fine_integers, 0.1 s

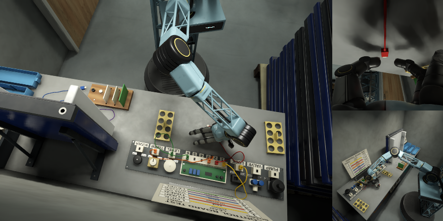R 704 57 34, -43 -29 -86, 39 -91 12, 33, tips 0 -29 158, 30 122 159, 0 27 160, -30 119 162. Base. Camera 993 -209 1140, -36 3 -93, 15 99 -3
70402,5719,3389,27850,5154,-7208,3289,0,-2930,15782,3034,12218,15928,0,2688,16018,-3034,11889,16203,0,0,0

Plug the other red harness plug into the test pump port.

70433,5990,2893,27887,5037,-7232,3266,0,-2906,15780,3034,12527,15628,0,2755,16108,-3034,12437,15648,0,0,-1
